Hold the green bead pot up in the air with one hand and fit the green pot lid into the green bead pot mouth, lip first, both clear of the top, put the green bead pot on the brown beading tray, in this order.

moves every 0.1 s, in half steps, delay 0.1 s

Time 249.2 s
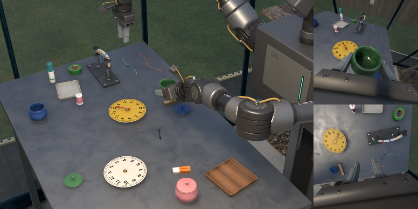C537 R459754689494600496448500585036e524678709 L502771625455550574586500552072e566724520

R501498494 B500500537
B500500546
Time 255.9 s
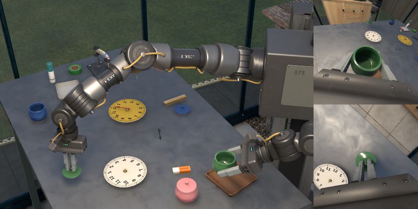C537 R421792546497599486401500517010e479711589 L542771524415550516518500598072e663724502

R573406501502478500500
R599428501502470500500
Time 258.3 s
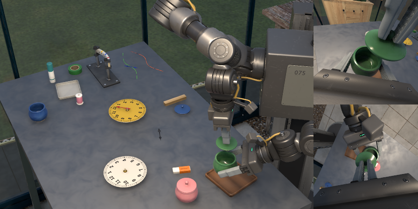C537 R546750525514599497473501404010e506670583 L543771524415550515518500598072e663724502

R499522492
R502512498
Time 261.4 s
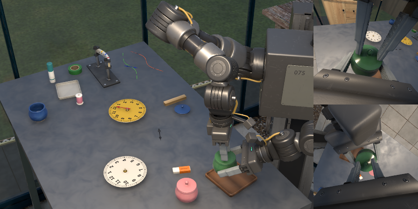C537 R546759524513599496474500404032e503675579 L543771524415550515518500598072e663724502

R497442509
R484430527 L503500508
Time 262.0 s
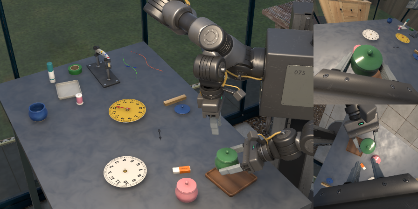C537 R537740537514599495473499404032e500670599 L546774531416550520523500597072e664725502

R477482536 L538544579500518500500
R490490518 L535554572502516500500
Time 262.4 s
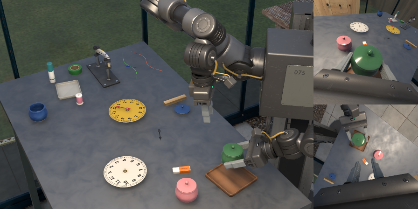C537 R534738542514599496474500404032e499671604 L552783545418550528532500595072e665731501

L506572513
L503562504
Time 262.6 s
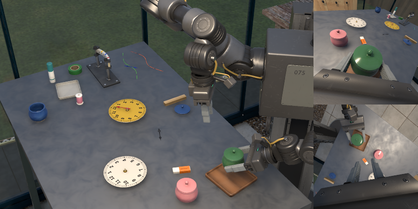C537 R534738542514599496474500404032e499671604 L553792548419550530535500594072e665737501

L502544500
L502524500
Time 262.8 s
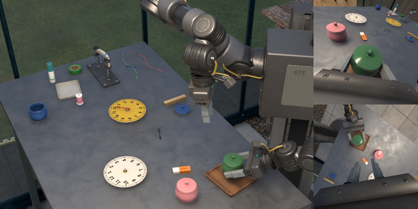C537 R534738542513599496474500404032e499670604 L553799548419550530535500594072e665745501

hold
L500502500
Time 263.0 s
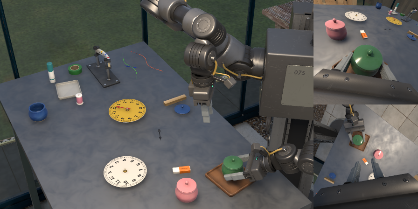C537 R534738542513599496474500404032e499670604 L554800548419550530535500594072e665746501

hold
hold
L502500500
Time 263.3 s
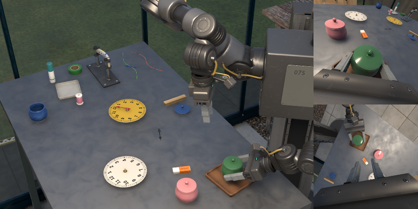C537 R534738542513599496474500404032e499670604 L553800548419550530535500594072e665746502

L502504500
L502508500
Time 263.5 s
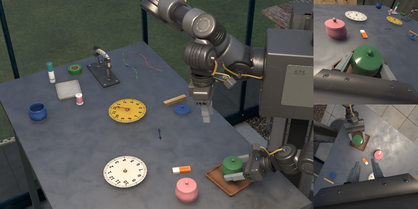C537 R534738542513599496474500404032e499670604 L554801548419550530535500594072e665746502

L500508498e498498500
L500508498
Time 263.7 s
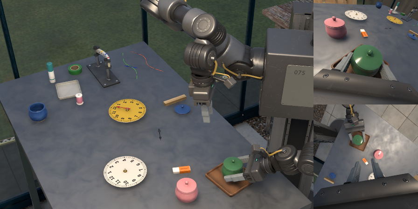C537 R534738542513599496474500404032e499670604 L554802547419550530535500594072e664747502

L500506500
L502508502
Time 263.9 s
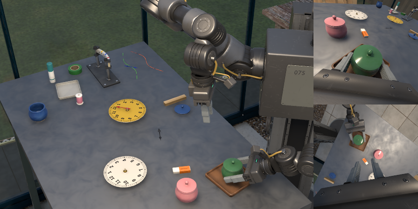C537 R534738542513599496474500404032e499670604 L553802547419550530535500594072e664746502

L502506500
L502506500
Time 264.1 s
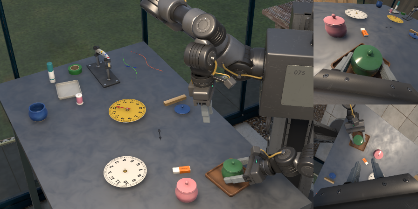C537 R534738542513599496474500404032e499670604 L554803547419550530535500594072e664748502

L500506500
L500498500
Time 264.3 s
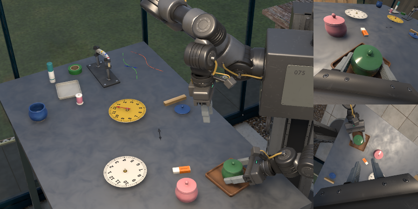C537 R534738542513599496474500404032e499670604 L554803547419550530535500594072e664748502

hold
hold
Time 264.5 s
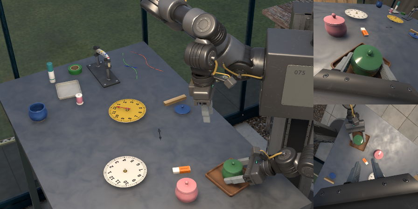C537 R534738542513599496474500404032e499670604 L554803547419550530535500594072e664748502

hold
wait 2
L500500500500500500523
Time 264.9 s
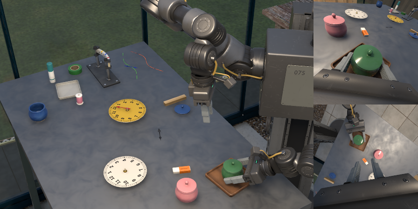C537 R534738542513599496474500404032e499670604 L554803547419550530535500594072e664748502

hold
hold
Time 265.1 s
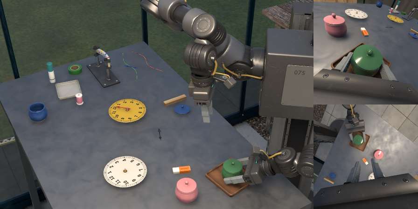C537 R534738542513599496474500404032e499670604 L553803547419550530535500594072e664748502

hold
hold
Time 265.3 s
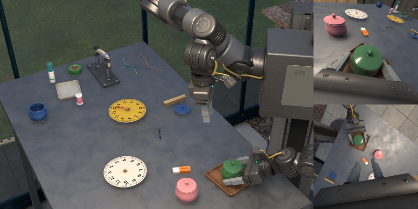C537 R534738542513599496474500404032e499670604 L553803547419550530535500594093e664748502

hold
L504498499
L510492499
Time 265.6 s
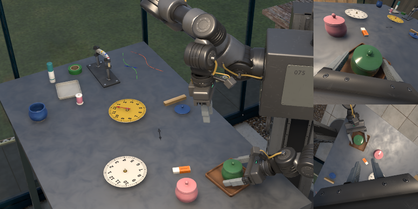C537 R534738542513599496474500404032e499670604 L553803547419550530535500594095e664748502

L519484493
L534472487
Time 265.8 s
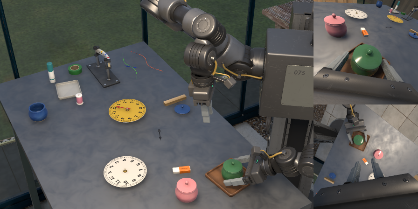C537 R534738542513599496474500404032e499670604 L555802547419550530535500594095e666746501

L548458485
L556444480
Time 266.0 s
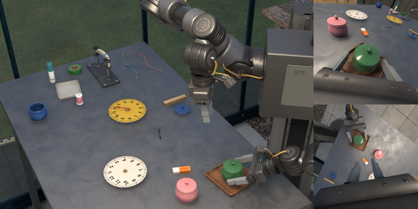C537 R534738542513599496474500404032e499671604 L559799545419550530535500594095e672743499

L558432479
L558422479
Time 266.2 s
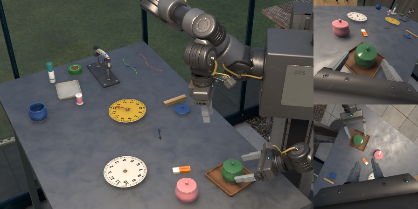C537 R534738542513599496474500404032e499671604 L565792543419550530534500594095e678737497

L556416482e562424495
L548424485e555428500
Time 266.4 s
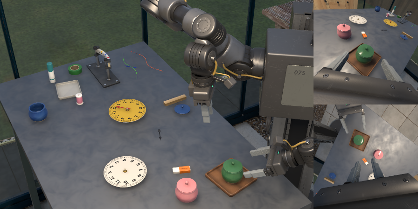C537 R534738542513599496474500404032e499671604 L570786541419550530534500594095e682733497

L540436486
L527456490
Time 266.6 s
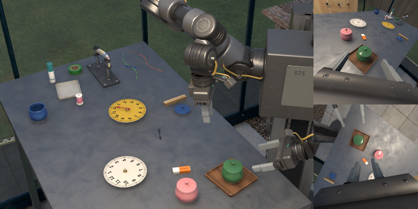C537 R534738542513599496474500404032e499671604 L576776539419550530534500594095e691723497

L516474496
L506488497
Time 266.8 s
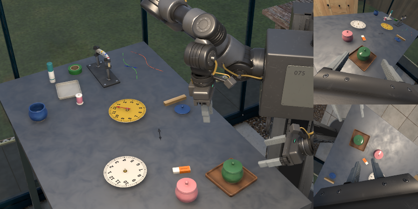C537 R534738542513599496474500404032e499671604 L579772538419550530535500594095e693720497

hold
L500500500
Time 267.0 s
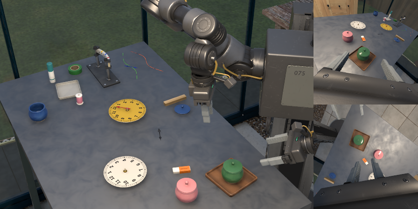C537 R534738542513599496474500404032e499671604 L580771538419550530535500594095e693720497

hold
hold
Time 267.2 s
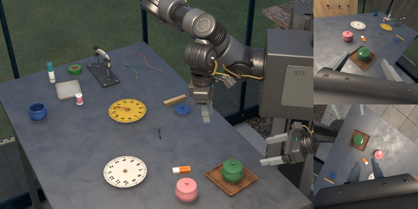C537 R534738542513599496474500404032e499671604 L579771538419550530535500594095e694720497

hold
hold
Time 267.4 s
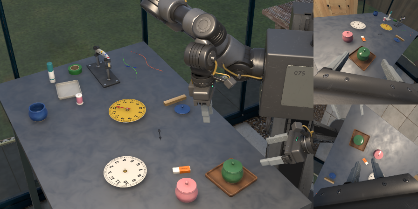C537 R534738542513599496474500404032e499671604 L579771538419550530535500594095e693720497

hold
hold
